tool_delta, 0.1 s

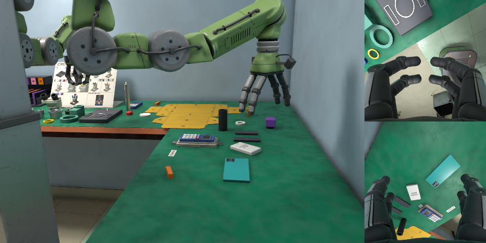R 233 199 860, 0 100 0, -84 0 -55, 126, tips 18 -74 147, 18 74 146, -18 74 146, -18 -74 147. L -471 197 1360, 0 100 0, 76 0 -65, 15, tips 18 16 131, 18 -15 131, -18 -14 130, -18 15 130. Base. Camera 398, -1 27 96, 100 3 0

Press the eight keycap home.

done
